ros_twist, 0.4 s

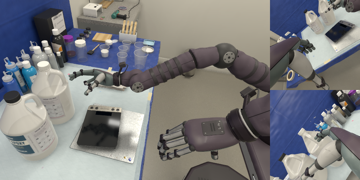R 943 -63 239, 64 76 -6, 76 -65 -5, 114, tips 15 -25 137, 23 109 141, 7 109 141, -9 32 70, -22 31 63. L 521 182 309, 0 0 -100, -100 0 0, 114, tips 15 24 137, 21 -109 141, 4 -109 141, -13 -110 136, -28 -111 118. Camera 657 428 713, 8 -74 -67, -98 -17 8

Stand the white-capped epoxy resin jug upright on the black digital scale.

right_twist: {linear: {x: 0.074, y: 0.004, z: -0.002}, angular: {x: -0.01, y: 0.00, z: -0.01}}
right_gripper: {position: 0.114}
right_thumb: {thumb_x: 0.000, thumb_y: 0.000, thumb_z: 0.000}
right_index: {index_x: 0.000, index_y: 0.000, index_z: 0.000}
right_middle: {middle_x: 0.000, middle_y: 0.000, middle_z: 0.000}
right_ring: {ring_x: 0.000, ring_y: 0.000, ring_z: 0.000}
right_little: {little_x: 0.000, little_y: 0.000, little_z: 0.000}
left_twist: {linear: {x: 0.000, y: 0.000, z: 0.000}, angular: {x: 0.00, y: 0.00, z: 0.00}}
left_gripper: {position: 0.114}
left_thumb: {thumb_x: 0.000, thumb_y: 0.000, thumb_z: 0.000}
left_index: {index_x: 0.000, index_y: 0.000, index_z: 0.000}
left_middle: {middle_x: 0.000, middle_y: 0.000, middle_z: 0.000}
left_ring: {ring_x: 0.000, ring_y: 0.000, ring_z: 0.000}
left_little: {little_x: 0.000, little_y: 0.000, little_z: 0.000}
